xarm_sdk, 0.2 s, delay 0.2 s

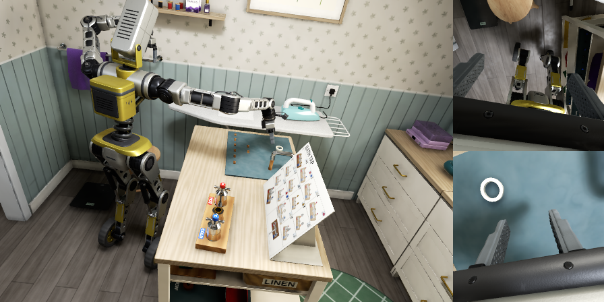R 342 -693 101, 9 -29 -95, -96 -29 0, 53. L 378 143 358, 0 0 -100, 0 -100 0, 110. Base. Camera -1042 -912 852, 80 27 -53, 39 -92 11
right.set_servo_cartesian([341.8, -692.8, 100.8, -180.0, -17.7, -73.1])
right.set_gripper_position(407)
left.set_servo_cartesian([377.7, 142.9, 357.9, 180.0, -0.1, 0.0])
left.set_gripper_position(850)
base.move(0.0, 0.0, 0.0)

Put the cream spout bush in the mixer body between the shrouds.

right.set_servo_cartesian([410.4, -725.4, 76.5, -180.0, -20.9, -58.1])
left.set_servo_cartesian([377.7, 142.9, 357.8, 180.0, 0.0, 0.0])
base.move(-0.1, 0.0, 0.0)
